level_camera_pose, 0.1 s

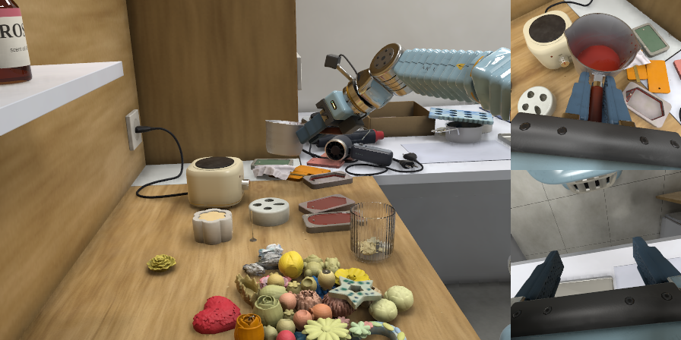R 674 161 993, 0 100 0, -100 0 1, 94. L 94 250 997, -67 60 43, 66 20 73, 20. Camera 384, -2 30 95, 100 5 0
R668540498500600500400500501094 L524563499433560543566520573020

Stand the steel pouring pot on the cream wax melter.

L517558499430562536554513583000
